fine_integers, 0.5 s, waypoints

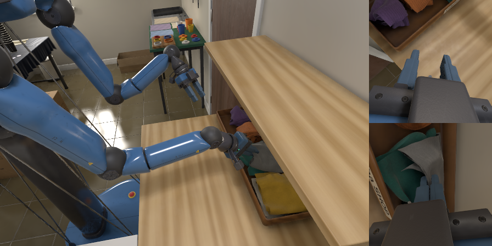R 708 -122 64, 78 11 -61, 60 8 79, 6. L 551 159 164, 41 -52 -75, -79 -62 0, 39. Base. Camera 418 -604 668, 6 76 -65, 99 -14 -8
70812,-12155,6390,15728,18072,8912,593,55055,15861,16365,24057,-11740,9187,3922,0,0,0

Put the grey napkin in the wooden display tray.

69974,-12187,5543,15696,18024,8972,0,55061,15864,16363,24058,-11740,9186,3922,4,-1,0
